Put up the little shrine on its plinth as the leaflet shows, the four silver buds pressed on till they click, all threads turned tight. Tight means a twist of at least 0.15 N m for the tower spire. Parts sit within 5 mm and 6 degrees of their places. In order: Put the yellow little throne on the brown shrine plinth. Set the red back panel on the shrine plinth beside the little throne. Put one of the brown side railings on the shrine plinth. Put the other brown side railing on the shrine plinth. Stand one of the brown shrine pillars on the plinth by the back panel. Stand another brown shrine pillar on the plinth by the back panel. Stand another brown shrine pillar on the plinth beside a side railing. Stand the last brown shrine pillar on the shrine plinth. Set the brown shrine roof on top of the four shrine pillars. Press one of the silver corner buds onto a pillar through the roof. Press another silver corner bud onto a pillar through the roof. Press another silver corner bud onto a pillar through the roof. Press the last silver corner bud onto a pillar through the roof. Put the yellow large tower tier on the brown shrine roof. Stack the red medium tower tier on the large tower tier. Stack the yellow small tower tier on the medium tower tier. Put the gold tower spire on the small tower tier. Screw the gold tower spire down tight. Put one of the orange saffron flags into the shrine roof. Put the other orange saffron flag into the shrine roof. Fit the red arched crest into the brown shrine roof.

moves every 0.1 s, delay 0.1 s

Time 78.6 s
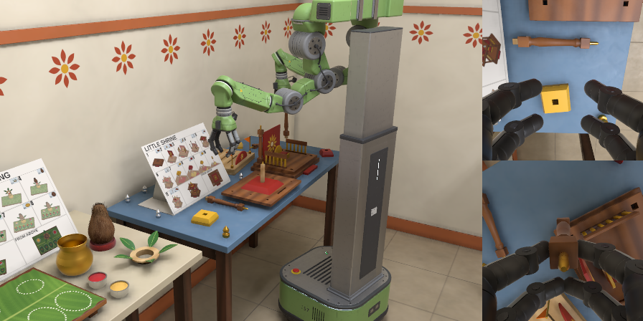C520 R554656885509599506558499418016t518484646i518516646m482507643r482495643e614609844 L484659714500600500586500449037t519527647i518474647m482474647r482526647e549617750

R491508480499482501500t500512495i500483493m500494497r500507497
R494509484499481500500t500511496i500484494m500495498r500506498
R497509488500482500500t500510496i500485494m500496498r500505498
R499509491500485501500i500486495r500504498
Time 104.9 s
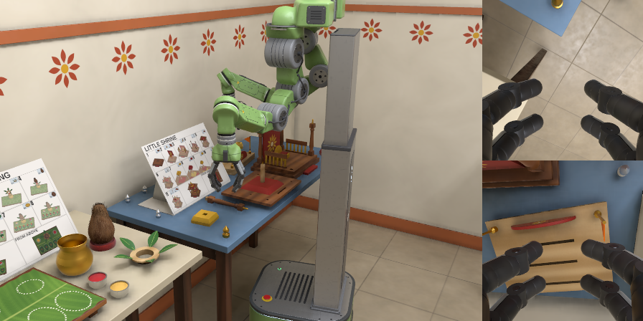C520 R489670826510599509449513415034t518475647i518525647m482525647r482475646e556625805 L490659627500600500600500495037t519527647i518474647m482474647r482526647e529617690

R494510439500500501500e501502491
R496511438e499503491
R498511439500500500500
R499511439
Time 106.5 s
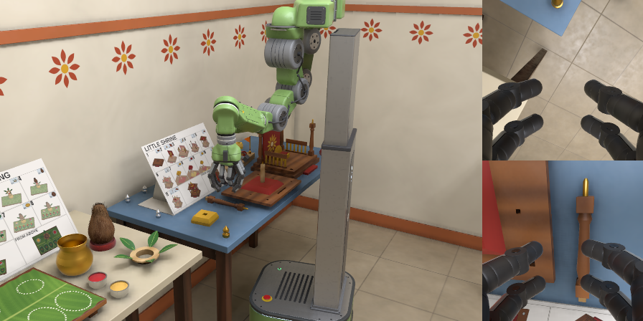C520 R493696721509598516450519416034t518475647i518525647m482525647r482475646e539631771 L490659627500600500600500495037t519527647i518474647m482474647r482526647e529617690

R507526485
R504516496
R502505500
hold
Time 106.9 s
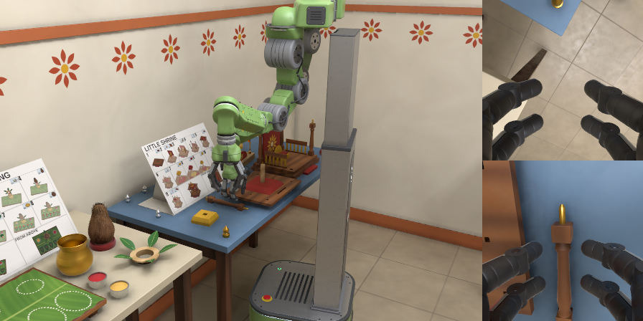C520 R495704715510598516450519415034t518475647i518525647m482525647r482475646e537629764 L490659627500600500600500496037t519527647i518474647m482474647r482526647e529617690

hold
R500500501
hold
R501505502
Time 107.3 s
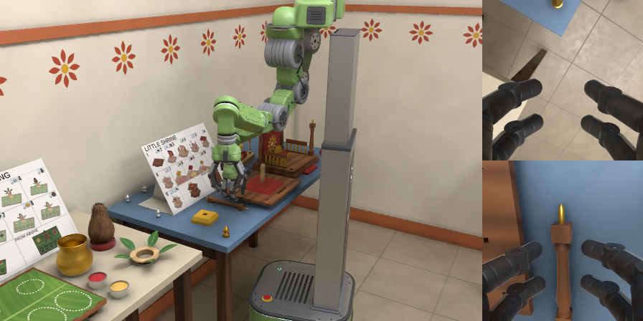C520 R495705715509598515450518415034t518475647i518525647m482525647r482475646e538629764 L490659627500600500600500495037t519527647i518474647m482474647r482526647e529617690

R503514503500500501500
R504521504
R503523505
R503521504
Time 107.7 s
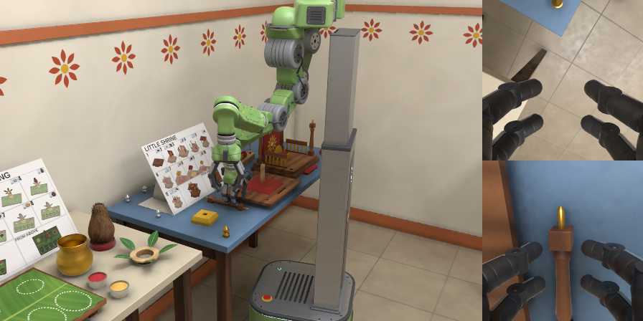C520 R496711716509598515450518415034t518475647i518525647m482525647r482475646e538630764 L490659627500600500600500495037t519527647i518474647m482474647r482526647e529617690

R503516503
R502510502
hold
hold
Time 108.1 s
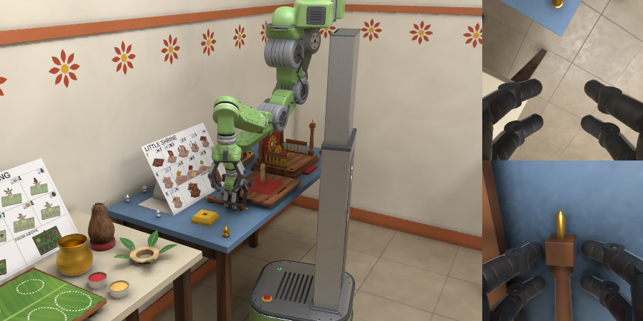C520 R496718717509598515450518415033t518475647i518524647m482525647r482475646e537630764 L490659627500600500600500495037t519527647i518474647m482474647r482526647e529617690

hold
hold
R501499501
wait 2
Rt500503500i500497500m500497500r500502500
R501499501t500505500i500495500m500495500r500504500
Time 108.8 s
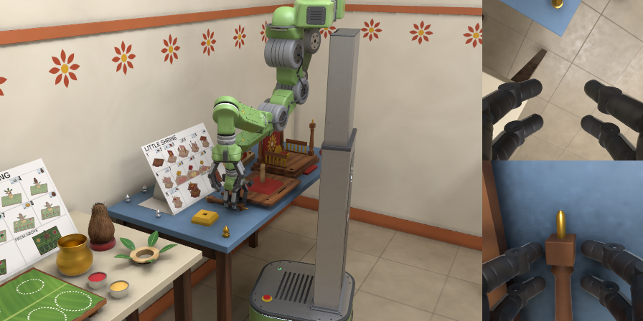C520 R496718717509598515450517415033t518475647i518524647m482525647r482475646e537630764 L490659627500600500600500495037t519527647i518474647m482474647r482526647e529617690

Rt500505500i500495500m500495500r500504500
Rt500505500i500495500m500495500r500504500
Rt500505500i500495500m500495500r500504500
Rt500501500r500504500
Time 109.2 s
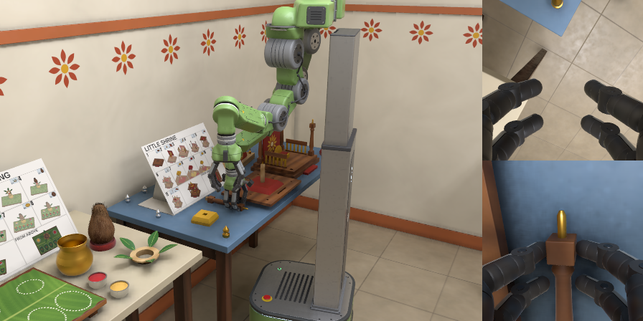C520 R496718717509598515450517415023t518481647i518519647m482519647r482480646e537630764 L490659627500600500600500495037t519527647i518474647m482474647r482526647e529617690

Rt500502499i500496499m500497499r500502500
Rt500503499i500495498m500497499r500502499
R501497501t500505499i500494498m500497499r500503499
R499487500499500500500
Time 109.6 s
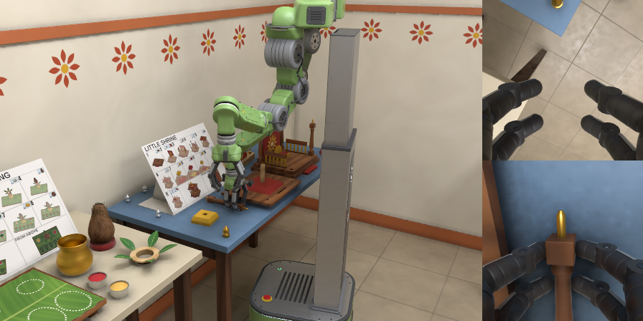C520 R496717717509598515450517415021t518481647i518518647m482515646r482483646e537630764 L490659627500600500600500495037t519527647i518474647m482474647r482526647e529617690

R496476500499500499500
R492467501499500498500
R487460503499500499500
R481456506498500499500
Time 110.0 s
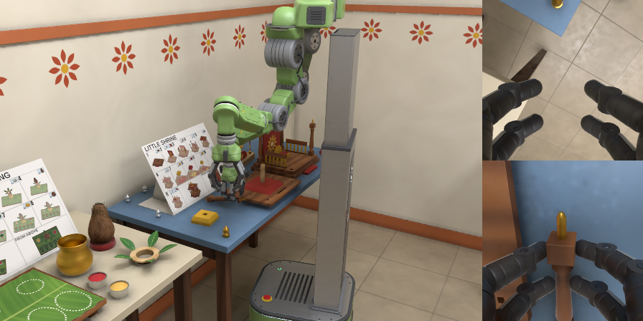C520 R493706717510599513450516415021t518482647i518518647m482514646r482485645e537631766 L490659627500600500600500495037t519527647i518474647m482474647r482526647e529617690

R475455509498500498500
R469456512499500497500
R464460516499500497500
R459467520498500498500
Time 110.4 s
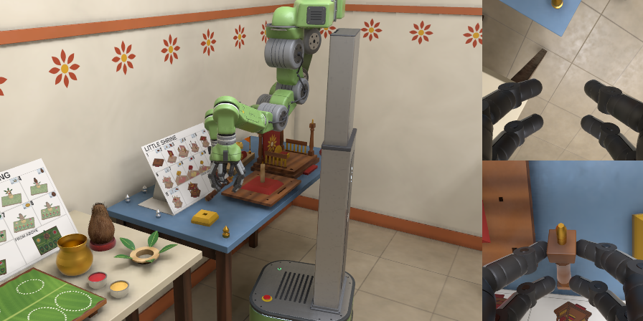C520 R481687721513599510450515415021t518482647i518518647m482513646r482485645e532626767 L490659627500600500600500495037t519527647i518474647m482474647r482526647e529617690

R457474523498500498500
R461482523
R468489520499500499500
R481494512
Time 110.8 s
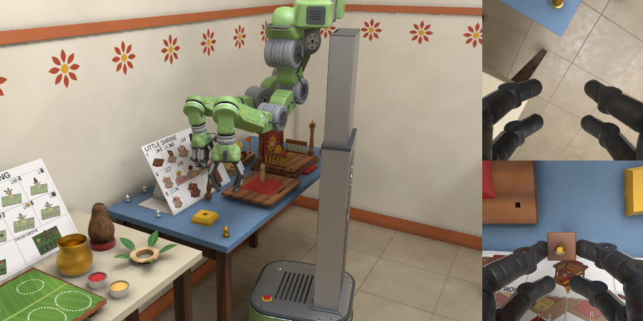C520 R464678730516598507451514414020t518482647i518518647m482513646r482485645e519618768 L490659627500600500600500495037t519527647i518474647m482474647r482526647e529617690

hold
hold
hold
hold
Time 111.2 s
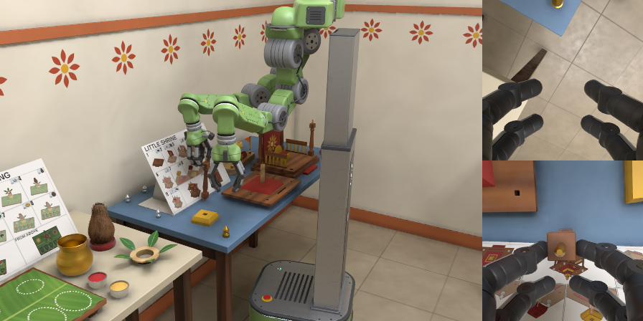C520 R460677732516598507451514414020t518482647i518518647m482513646r482485645e516615769 L490659627500600500600500495037t519527647i518474647m482474647r482526647e529617690

R498491508499503501500t500505498i500493498m500497499r500502499
R496483517499505501500t500510496i500486495m500490496r500509497
R501478527499508501500t500516493i500478491m500483492r500517493
R507477536498510501500t500517492i500476489m500484492r500516492
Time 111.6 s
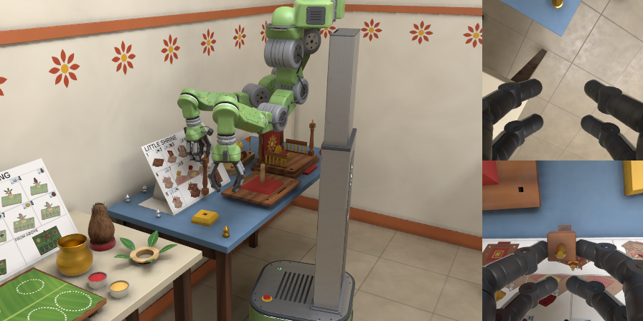C520 R459672736515599505446512417019t518483647i518518647m482508643r482490644e516616771 L490659627500600500600500496037t519527647i518474647m482474647r482526647e529617690

R512479541498510501500t500518493i500475489r500512495
R514481542499509500500t500517493m500489495r500511495
R514483541499508500500i500474489
R513486540500507500500i500475489
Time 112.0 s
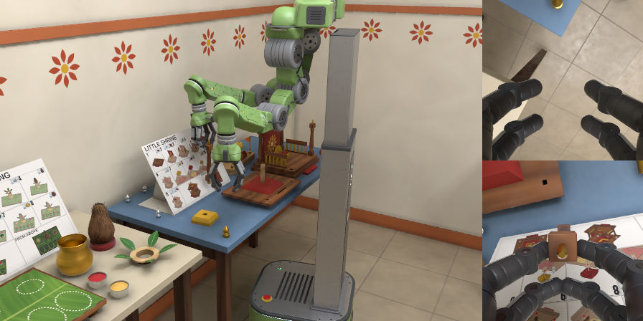C520 R463663754513599499434508425018t518484646i518518647m482505642r482493643e523619782 L490659627500600500600500495037t519527647i518474647m482474647r482526647e529617690

R512489535500506500500
R510492529500504500500t500516494i500476490m500491496r500509496
R506496516500502499500
R503498506t500515494i500477491m500492496
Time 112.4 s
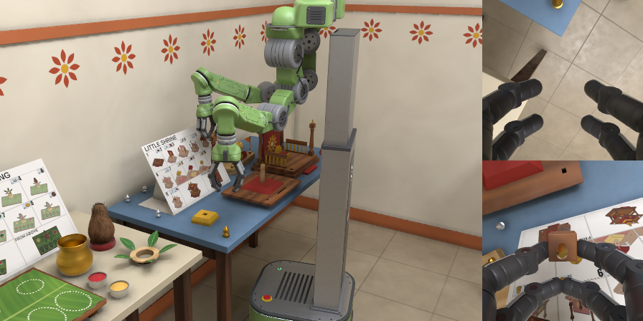C520 R467659767512599497428506430018t518484647i518518647m482505642r482493643e531618790 L490659627500600500600500495037t519527647i518474647m482474647r482526647e529617690

R501499501i500478491r500508496
Rt500514495i500480492m500494497r500507497
Rt500513495i500481493m500495498r500505498
Rt500512495 B499502495
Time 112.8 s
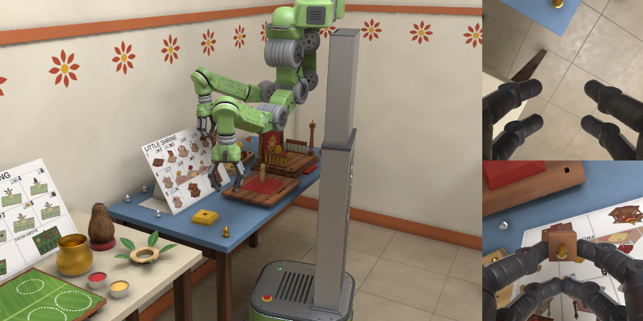C520 R467659768513599497428507431018t518483647i518518647m482505642r482493643e531617791 L490659627500600500600500495037t519527647i518474647m482474647r482526647e529617690

Ri500482493m500496498r500504498 B497505486
B495508477
Rt500511496i500483494m500496499 B493511467
B491513458
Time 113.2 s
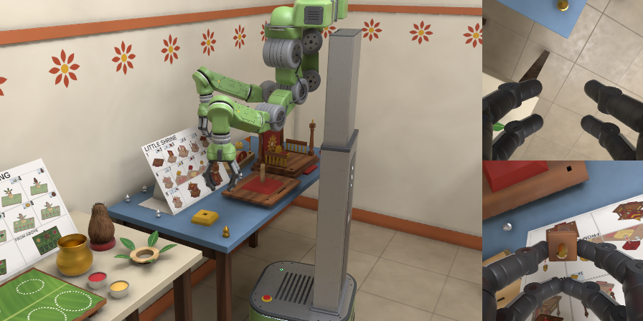C520 R469659770513599496425507434019t518483647i518518647m482505643r482493643e533617790 L485658629500600500600500490037t519527647i518474647m482474647r482526647e528617689

B489516450
Rm500496498 B487519443
Rm500497498r500503499 B486522436
B485523431
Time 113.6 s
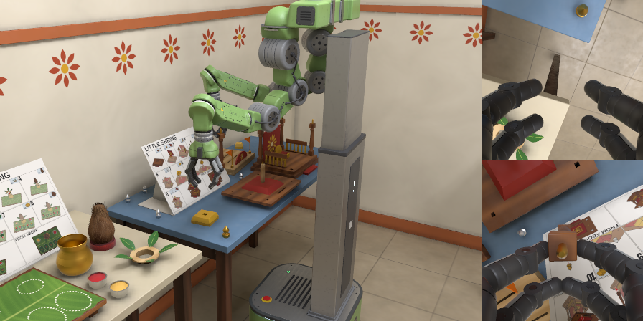C520 R476659778512599495415507447019t518483647i518518647m482505643r482493643e542617788 L469659635500600500597500475037t519527647i518474647m482474647r482526647e522617689

Rt501510496i500484494m500498499 B484525426
Rr500503499 B484526422
Rm500497499 B484527420
Rt500511496i500483494 B484527420
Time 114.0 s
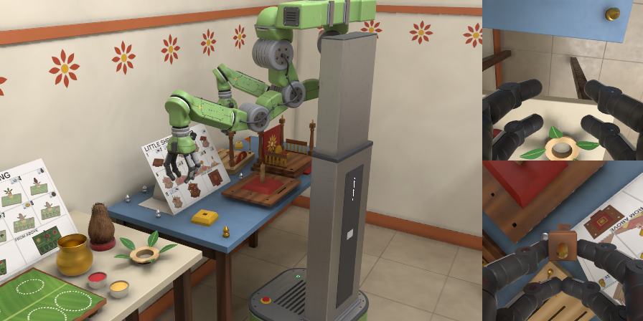C520 R489659786510599492406507468019t519483647i518518647m482506643r482492643e554617781 L449659649500600500588500453037t519527647i518474647m482474647r482526647e512617689

B483527420
B483526422
B484525425
B485524428
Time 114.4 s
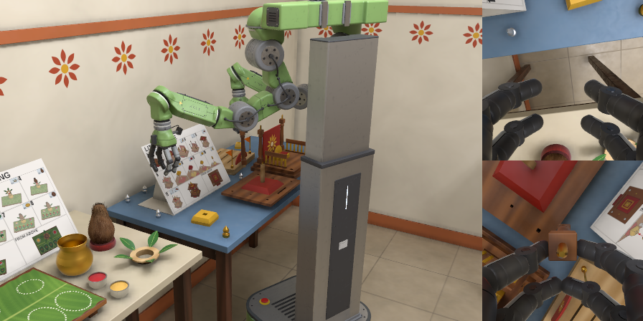C520 R503659792508599490401507491019t519483647i518518647m482505643r482492643e566617772 L431659669500600500575500434037t519527647i518474647m482474647r482526647e503617692

B486523432
B487520440
B489518447
B490515454
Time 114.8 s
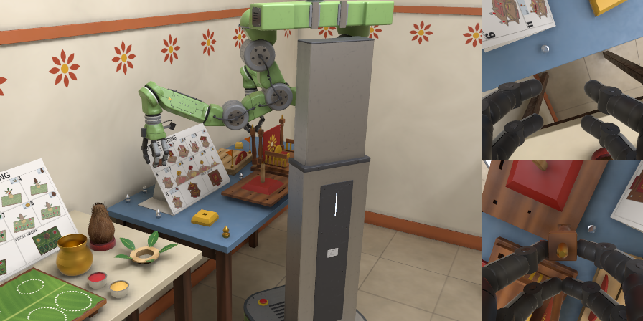C520 R515659794506599488401507511019t519483647i518518647m482505643r482492643e573617761 L421659687500600500560500420037t519527647i518474647m482474647r482526647e495617697

B492512462
Rt500510496i500484494m500498499 B494509471
B496506481
B497503491
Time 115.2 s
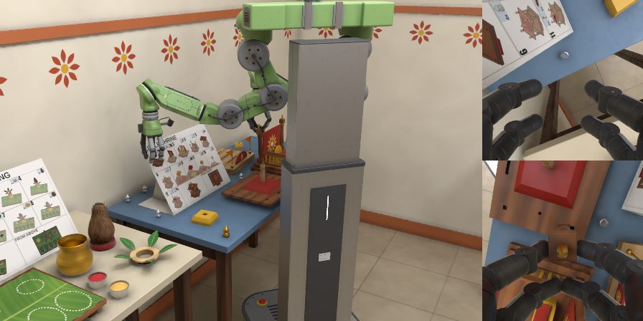C520 R522659795505599488403507522019t519483647i518518647m482506643r482492643e577617755 L417659698500600500551500414037t519527647i518474647m482474647r482526647e492617700

hold
hold
R513498503500503501500
R527498508500506501500
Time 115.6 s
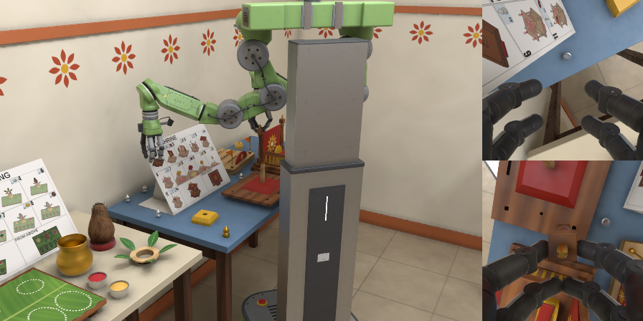C520 R523659795504599488403507523019t519483647i518518647m482506643r482492643e577617754 L417659699500600500551500414037t519527647i518474647m482474647r482526647e491617700

R538497513501507501500
R544495516501509502500
R547495516501509502500
R548496515501509501500i501483494m500497499
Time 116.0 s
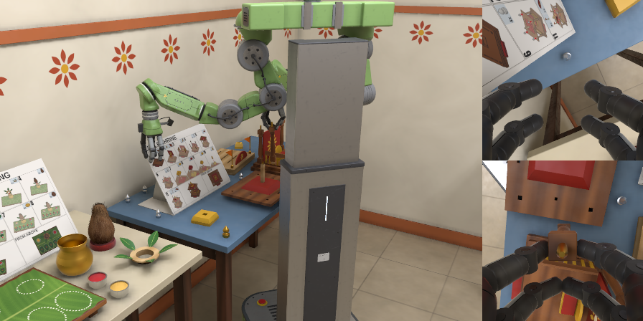C520 R540657801500599489406504535019t519483647i518518647m482506643r482492643e586617752 L417659699500600500551500414037t519527647i518474647m482474647r482526647e491617700

R548499512501510501500
R546504509501510501500
R532512506501508501500t499511496i501484494
R516518505500506500500i501484494
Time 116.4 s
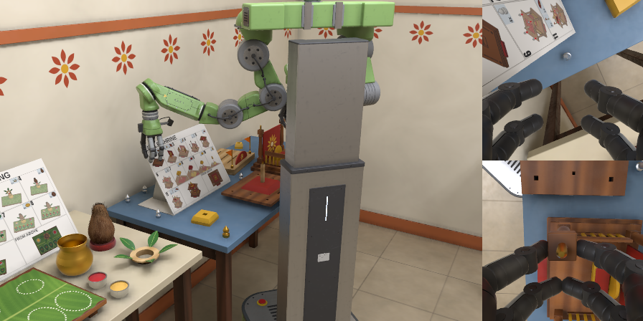C520 R559658807495599490412500548019t519483647i518518647m482506643r482492643e596619748 L417659699500600500551500414037t519527647i518474647m482474647r482526647e491617700

R505519506500503500500i501484494
R501516508t500511496i501484494
R500509505i501484494
Ri501484494
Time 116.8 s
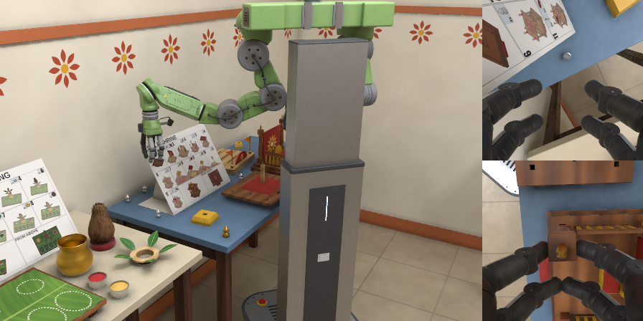C520 R561666810495599490414500551019t518483647i518518647m482506643r482492643e597625749 L417659699500600500551500414037t519527647i518474647m482474647r482526647e491617700

Ri501484494
Ri501484494
R501500499
hold
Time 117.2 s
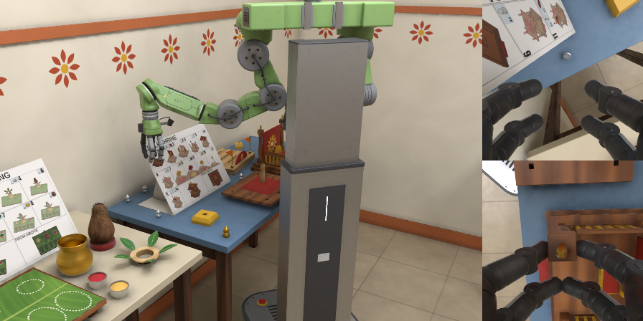C520 R561666810495599491414500551019t518483647i518518647m482506643r482492643e597626749 L417659699500600500551500414037t519527647i518474647m482474647r482526647e491617700

R501500499
R501502496500501500500
R500504493
R501504494
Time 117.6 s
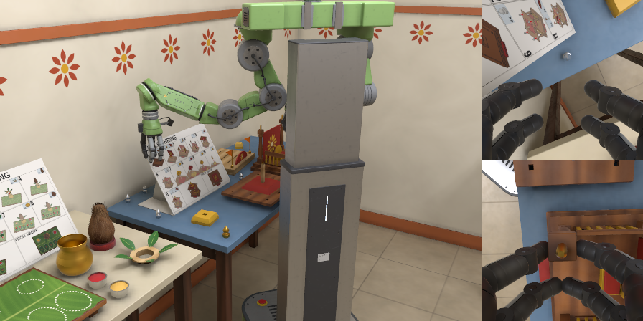C520 R561667809495599491414500552019t518483647i518518647m482506643r482492643e597626748 L417659699500600500551500414037t519527647i518474647m482474647r482526647e491617700

R501503497e501500498
R501503499e501498500
R503503502e501496500 Le500501500
R512504512
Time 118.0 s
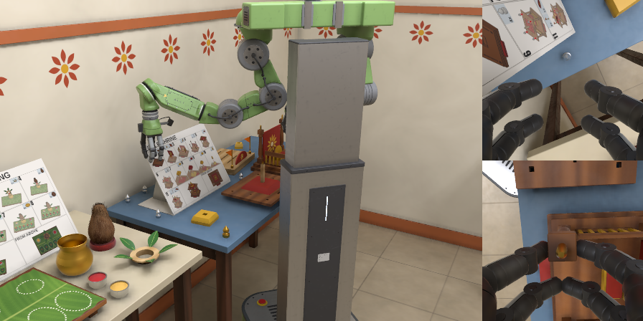C520 R561668808495599491414500552019t518483647i518518647m482506643r482492643e597627747 L417659699500600500551500414037t519527647i518474647m482474647r482526647e491617700

R523504521
R528505521
R528505516
R522504511
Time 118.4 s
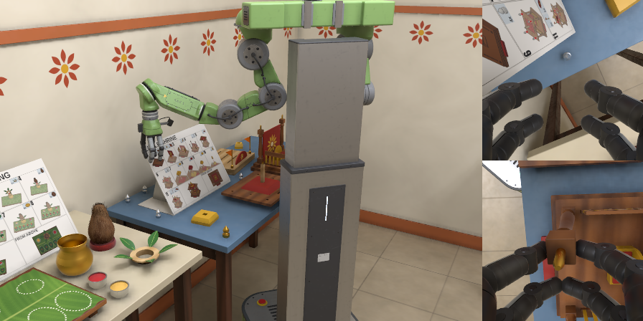C520 R570670816494599490414500552019t518483647i518518647m482506643r482492643e598625751 L417659699500600500551500414037t519527647i518474647m482474647r482526647e491617700

R515503508
R510502508
R507502507
R502501502
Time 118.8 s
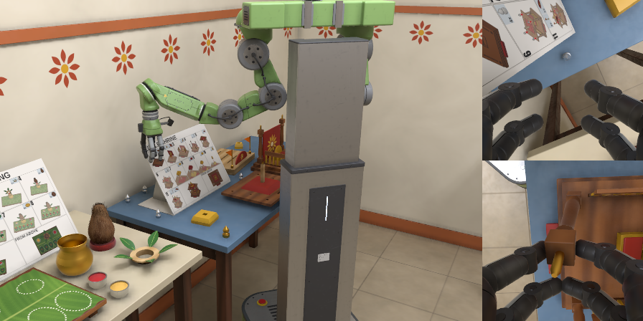C520 R575672820494599490414500552019t518482647i518517647m482506643r482492643e600626753 L417659699500600500551500414037t519527647i518474647m482474647r482526647e491617700

R496500495t500511496i501485495m500498499r500502499
R487497488
R479495484
R475495482
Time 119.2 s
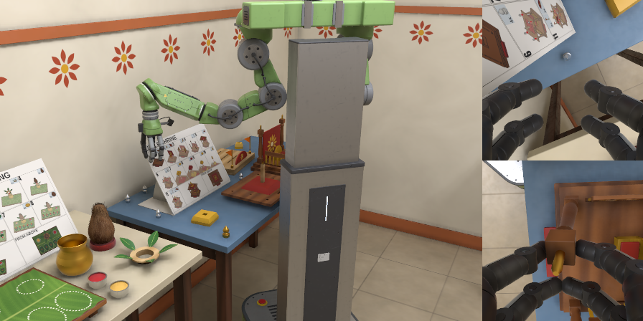C520 R572671818495599491414500552019t518483647i518518647m482506643r482492643e599626752 L417659699500600500551500414037t519527647i518474647m482474647r482526647e491617700

R475496483
R484499489
hold
R501499500t500510496i501486495m500499499r500502499
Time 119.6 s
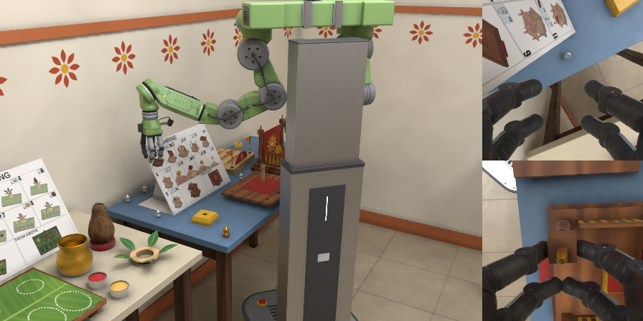C520 R563671812495599491414501552019t518483647i518518647m482506643r482492643e597627749 L417659699500600500551500414037t519527647i518474647m482474647r482526647e491617700

Ri501486495r500501499
Rt500509497i501486495
Rt500510496i501484494m500497499r500503499
Rt501511496i501482493m500495498r500505498
R501500498
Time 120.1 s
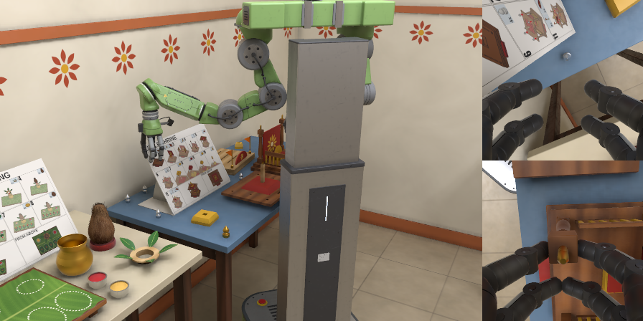C520 R563670812495599491414500552018t518484647i518517647m482506643r482492643e597627749 L417659699500600500551500414037t519527647i518474647m482474647r482526647e491617700

hold
R502499499i501483493
Ri501484494m500497499
Ri501484494r500503499
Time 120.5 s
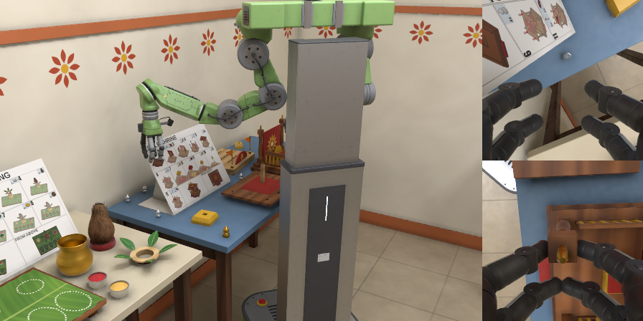C520 R563670812495599491414500552018t519483647i518517647m482505643r482493643e597627749 L417659699500600500551500414037t519527647i518474647m482474647r482526647e491617700

R501502499t500506498i500492497m500498499r500502499
R501505499t500501500i500499500m500499500r500501500
R501505500t500499500i500501500m500501500r500499500
Rt500498500m500502500r500498500
